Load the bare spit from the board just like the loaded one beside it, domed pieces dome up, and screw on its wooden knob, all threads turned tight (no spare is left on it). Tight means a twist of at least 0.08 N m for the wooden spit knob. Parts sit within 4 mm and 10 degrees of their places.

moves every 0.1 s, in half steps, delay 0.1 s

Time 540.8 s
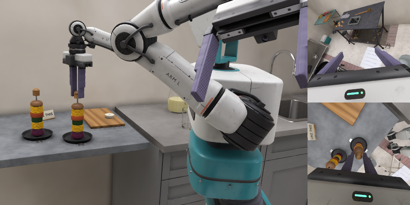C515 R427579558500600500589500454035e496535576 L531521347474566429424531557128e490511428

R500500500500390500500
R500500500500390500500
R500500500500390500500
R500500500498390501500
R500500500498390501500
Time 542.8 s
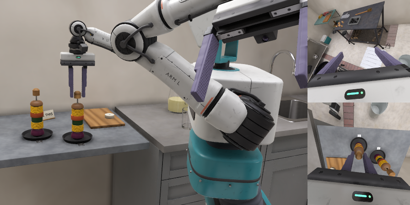C515 R427579558500600500415500447035e496536576 L531521347474566429424531557128e490511428

R500500500500390500500
R500500500500388500500
R500500500500414500500
R500500500500460500500
hold
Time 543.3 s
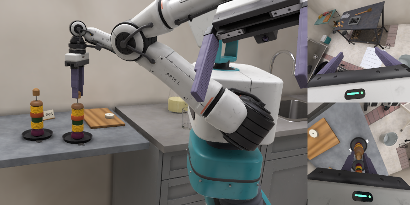C515 R427579558500600499490499401035e496536576 L531521347474566429424531557128e490511428

hold
R500500500501500502477
hold
hold
hold
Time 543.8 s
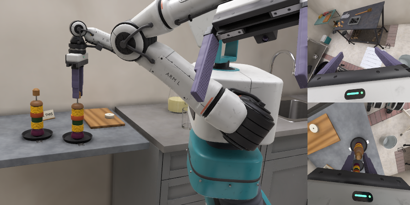C515 R427579558499600500491500400026e496537577 L531521347474566429424531557128e490511428

hold
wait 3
R500500500499546498500
R500500500499594498500
R498500501500610500500e503492500
R498500501500610500500
